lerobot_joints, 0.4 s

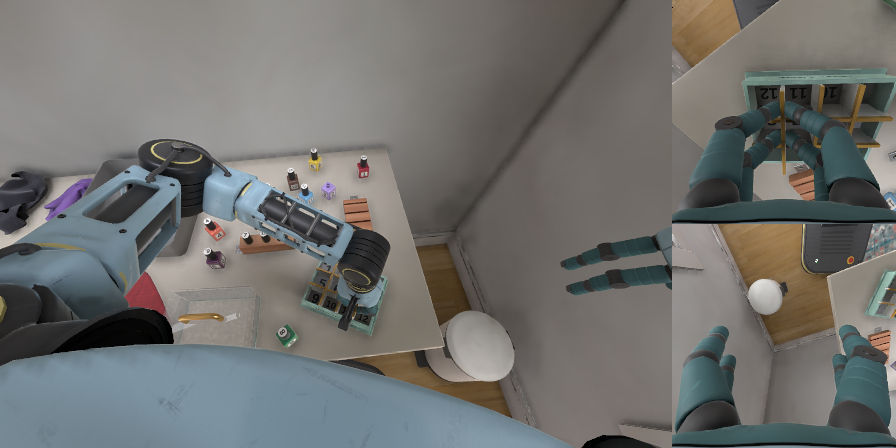R joints 135 95 -118 134 -81 106 131, 321 -365 295, 0 0 -100, 0 100 0, 112, tips 19 -66 131, 19 66 131, -19 66 131, -19 -66 131. L joints 70 21 -106 116 63 -77 0, 287 -13 58, -1 -2 -100, 18 98 -2, 0, tips 19 5 130, 19 -8 130, -19 -7 131, -19 6 130. Torso joints 778. Base. Camera 119 -13 646, 51 14 -85, 23 -97 -2
{"right_j1.pos": 135.3, "right_j2.pos": 94.8, "right_j3.pos": -117.8, "right_j4.pos": 134.0, "right_j5.pos": -81.0, "right_j6.pos": 105.5, "right_j7.pos": 131.1, "right_grip.pos": 100, "right_thumb_x.pos": 18.6, "right_thumb_y.pos": -65.9, "right_thumb_z.pos": 131.1, "right_index_x.pos": 18.6, "right_index_y.pos": 65.8, "right_index_z.pos": 131.2, "right_middle_x.pos": -18.6, "right_middle_y.pos": 65.8, "right_middle_z.pos": 131.2, "right_ring_x.pos": -18.6, "right_ring_y.pos": -65.8, "right_ring_z.pos": 131.2, "left_j1.pos": 69.9, "left_j2.pos": 20.7, "left_j3.pos": -105.7, "left_j4.pos": 115.9, "left_j5.pos": 62.9, "left_j6.pos": -76.6, "left_j7.pos": 0.0, "left_grip.pos": 0, "left_thumb_x.pos": 18.6, "left_thumb_y.pos": 5.0, "left_thumb_z.pos": 130.4, "left_index_x.pos": 18.6, "left_index_y.pos": -8.1, "left_index_z.pos": 130.4, "left_middle_x.pos": -18.6, "left_middle_y.pos": -7.0, "left_middle_z.pos": 131.0, "left_ring_x.pos": -18.6, "left_ring_y.pos": 6.1, "left_ring_z.pos": 130.4, "t1.pos": 778.0, "forward.pos": 0.0, "left.pos": 0.0, "turn_left.pos": 0.0}

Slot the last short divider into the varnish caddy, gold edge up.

{"right_j1.pos": 135.3, "right_j2.pos": 94.8, "right_j3.pos": -117.8, "right_j4.pos": 134.0, "right_j5.pos": -81.0, "right_j6.pos": 105.5, "right_j7.pos": 131.1, "right_grip.pos": 100, "right_thumb_x.pos": 18.6, "right_thumb_y.pos": -65.8, "right_thumb_z.pos": 131.2, "right_index_x.pos": 18.6, "right_index_y.pos": 65.7, "right_index_z.pos": 131.2, "right_middle_x.pos": -18.6, "right_middle_y.pos": 65.7, "right_middle_z.pos": 131.2, "right_ring_x.pos": -18.6, "right_ring_y.pos": -65.7, "right_ring_z.pos": 131.2, "left_j1.pos": 69.3, "left_j2.pos": 21.1, "left_j3.pos": -106.2, "left_j4.pos": 115.6, "left_j5.pos": 61.9, "left_j6.pos": -75.6, "left_j7.pos": -0.2, "left_grip.pos": 0, "left_thumb_x.pos": 18.4, "left_thumb_y.pos": -22.1, "left_thumb_z.pos": 112.4, "left_index_x.pos": 18.6, "left_index_y.pos": 31.7, "left_index_z.pos": 96.2, "left_middle_x.pos": -18.6, "left_middle_y.pos": 34.7, "left_middle_z.pos": 94.6, "left_ring_x.pos": -18.6, "left_ring_y.pos": -32.3, "left_ring_z.pos": 96.8, "t1.pos": 778.0, "forward.pos": -0.1, "left.pos": -0.1, "turn_left.pos": 0.0}
